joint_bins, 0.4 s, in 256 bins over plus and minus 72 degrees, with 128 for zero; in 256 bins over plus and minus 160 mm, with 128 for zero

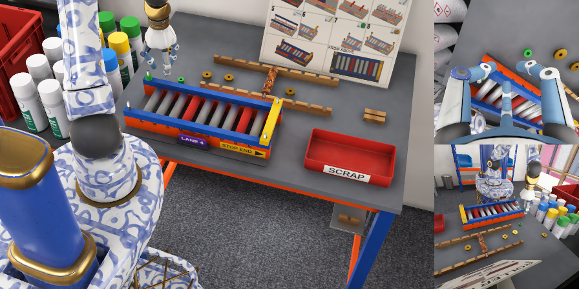R joints -35 35 -35 104 26 49 67, 510 71 94, -1 1 -100, 19 -98 -1, 40, tips 0 -28 146, 24 14 146, -24 14 146. Torso joints 538. Base. Camera -529 -518 1077, 61 25 -75, 36 -93 -1

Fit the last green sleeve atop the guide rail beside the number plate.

142 142 134 115 133 126 116 72 128 128 128 128 128 128 128 128 128 128 128 128 128
